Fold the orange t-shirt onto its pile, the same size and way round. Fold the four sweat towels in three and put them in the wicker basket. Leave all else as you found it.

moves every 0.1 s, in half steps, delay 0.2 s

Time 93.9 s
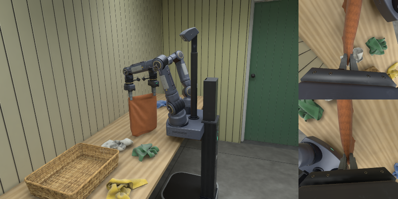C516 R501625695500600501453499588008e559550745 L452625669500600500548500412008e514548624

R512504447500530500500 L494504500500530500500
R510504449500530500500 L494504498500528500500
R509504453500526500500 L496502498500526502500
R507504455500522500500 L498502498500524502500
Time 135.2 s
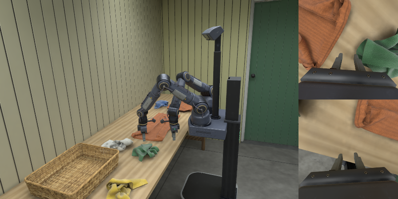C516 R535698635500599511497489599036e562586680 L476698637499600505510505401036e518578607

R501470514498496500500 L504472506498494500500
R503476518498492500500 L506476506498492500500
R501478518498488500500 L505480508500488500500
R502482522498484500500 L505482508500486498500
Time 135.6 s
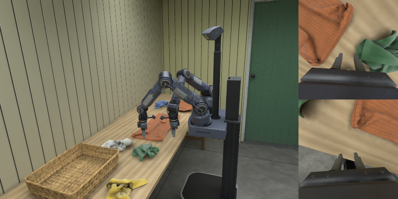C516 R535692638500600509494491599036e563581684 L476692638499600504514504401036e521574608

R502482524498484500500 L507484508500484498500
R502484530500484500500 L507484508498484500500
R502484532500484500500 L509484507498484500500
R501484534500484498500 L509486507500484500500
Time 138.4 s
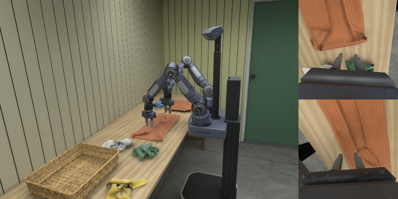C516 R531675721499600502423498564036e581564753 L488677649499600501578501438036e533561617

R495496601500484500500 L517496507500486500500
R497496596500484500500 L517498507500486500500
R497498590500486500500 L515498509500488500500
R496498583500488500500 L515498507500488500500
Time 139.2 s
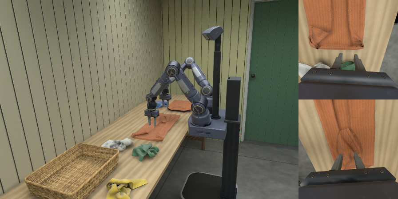C516 R529674759500600500412500547036e592569769 L494676652499600500589501454036e535559619

R499498540502494500500 L508498503500494500500
R500498532502494500500 L508500501
R500498524
L504500500500498500500
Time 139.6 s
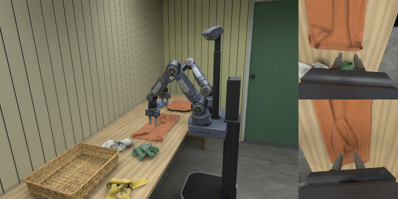C516 R528673770500600500409500542036e593571773 L496676653499600500591501458036e536558620

R500500504500500500500 L502498500
hold
hold
hold
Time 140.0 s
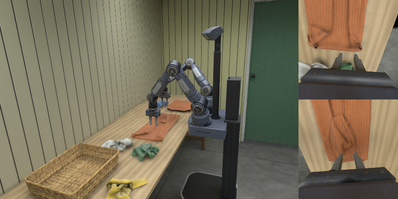C516 R528673774500600500409500541036e594572773 L497676654500600500592500460036e536558620

R502498498
R502498496
L502500498
hold
R502498498
hold
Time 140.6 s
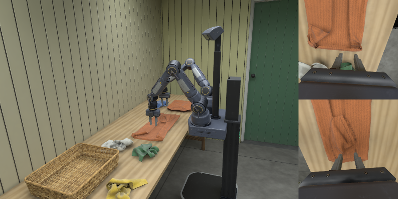C516 R528674773500600500409500541036e593572773 L496676654500600500592500460036e536558620

hold
R498524496 L520520503
R496550494500500500503e475530516 L538542505
R494572494 L544562505500500498500
R494578494 L538570505
R498584494 L528576504
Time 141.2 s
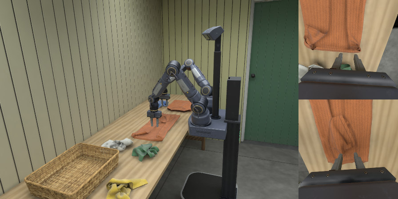C516 R527678773500600500409500541036e591574775 L500680654500600500591500460036e535559622

R500578496 L516574503
R502568498 L508568501
R500552498 L504556500
R502528498 L504532500
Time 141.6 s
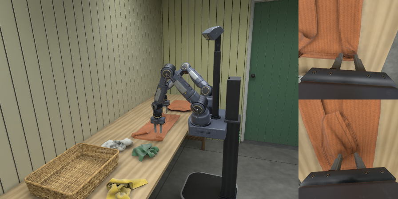C516 R526695772500600500409500541039e583583777 L506695655501600500592499460036e527565630

R502508500
hold
hold
hold
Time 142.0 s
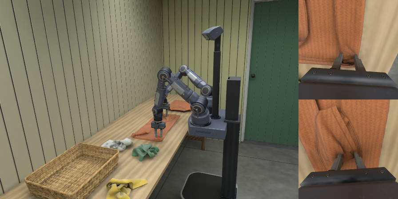C516 R526702772500600500409500541039e580587778 L506703655501600500592499460036e522570635

hold
R502500498
R502502498 L500502498
R502504498 L500504498
R502506500 L502504500
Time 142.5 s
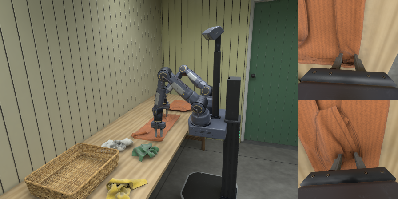C516 R526703772500600500409500541039e580587778 L506703655500600500592500460036e522570635

R502504500 L502502500
R502504500 L502504500
R500504500 L502504498
R500504500 L502504498500500500497
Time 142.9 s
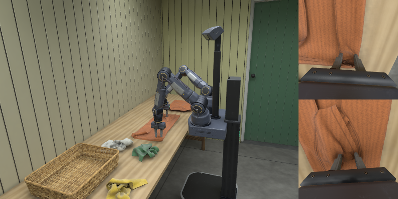C516 R526704772500600500409500541039e580588778 L506704655500600500592500460036e521571636

R502504498500500500497 L502504498
R502504498500500500509 L502504500
R502506498 L502504500500500500496
R502506500 L500504500
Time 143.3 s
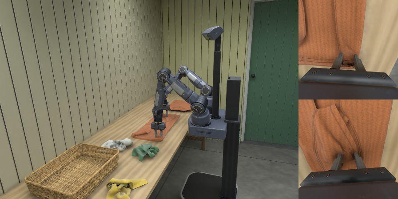C516 R526705772500600500409500541039e579589778 L506705655500600500592500460035e521572636

R502506500
R502504500 L502502500
R502504498 L502504500
L502504500500500500503
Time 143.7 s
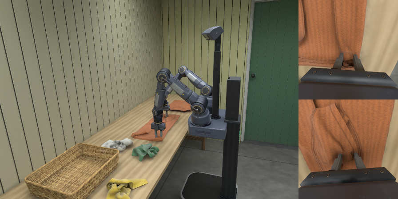C516 R526706772500600500409500541038e579590778 L506706655501600500592499460032e520572637

R504502498500500500494 L502504498500500502497
R506502498 L506502498
R508504497500500500490 L508502497500500500490
R510504497 L508502495500500500490
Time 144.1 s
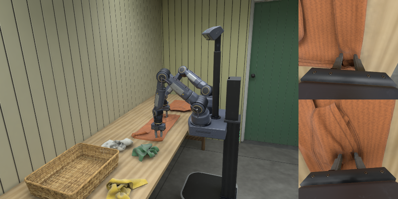C516 R526707772500600500409500541038e578590778 L506707655500600500591500460035e520573638

R508502497500500500491 L506502496500500500490
R510504495 L506502496
R508504495500500500495 L508504495500500500490
R510504495 L508502495
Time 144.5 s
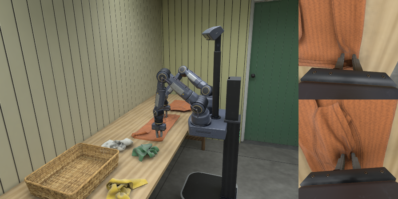C516 R527707771500600500409500540020e579589778 L507707655500600500591500460025e520573638

R512504495500500500492 L510502495500500498490
R514504495500500500492 L512504495500500500492
R512504495 L512504495500500500494
L508502495
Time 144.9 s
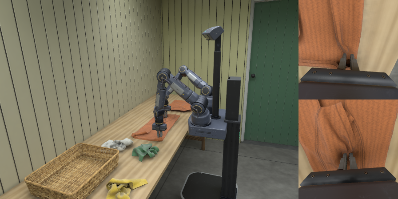C516 R529707771500600500409500540007e579589778 L508707654500600500592500460006e520573638

R508502497
hold
R506504498500500498495 L504504498
hold
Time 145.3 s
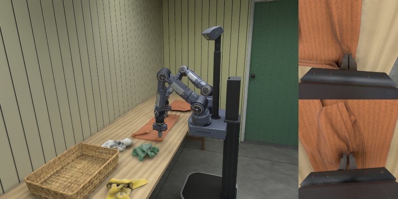C516 R530707770499600500409500540006e580588778 L509707654500600500592500460003e521572639

R502504500500500500500 L504502498
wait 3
R508492497 L504498498
R514478495 L504494498
R521458490 L506486498
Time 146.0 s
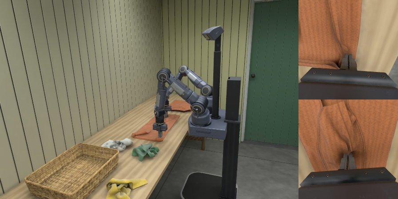C516 R530707770500600500408500540004e580588778 L509707654500600500592500460003e521572639

R529440488 L506478498
R533430486 L506472498500500500495
R537428485 L506472498
R541428483 L506472500
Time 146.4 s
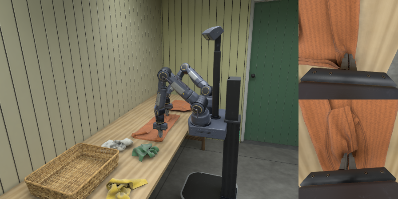C516 R534699769500600500408500540004e585581777 L510705653500600500592500460003e522570637

R543430483502500500500 L506474500
R547430481502500502500 L506476500
R551430478 L508480497
R553430480500500502500 L506480500
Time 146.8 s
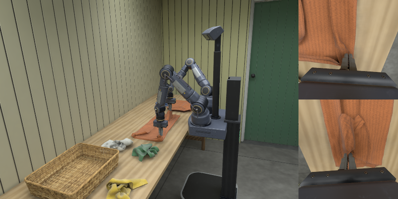C516 R542685766499600501409499540004e596569773 L511699653500600500592500460002e526566634

R553430480500500504500 L508478499
R549430482 L508476499
R543430483502500502500 L510472499
R533430488502500504500 L510464499500500502500
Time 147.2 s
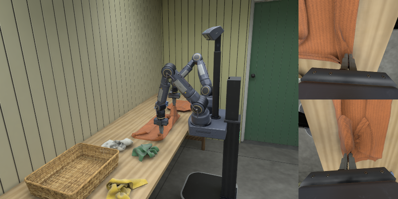C516 R552670761497600501409497540004e612558765 L512695653500600500592500460002e529563631

R527426490503500508500 L510454499502500504500
R524424494503500510500 L512438497502500506500
R520426495505500508500 L512430497503500508500
R514436497505500508500 L510434497502500506500
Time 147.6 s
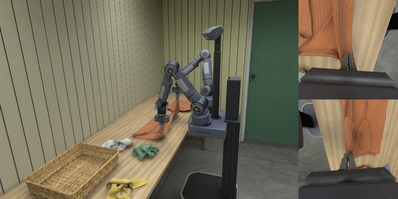C516 R559655759493600503409493540004e627551754 L514687653499600500591501460002e536558627

R508452497502500506500 L508448499502500504500
R502476500 L504472500
hold
R500498500
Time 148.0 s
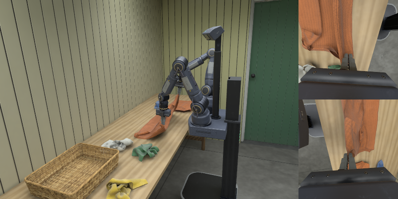C516 R562642758488599506409487540004e638548743 L516675653495600502591506460002e548552618

hold
hold
hold
hold
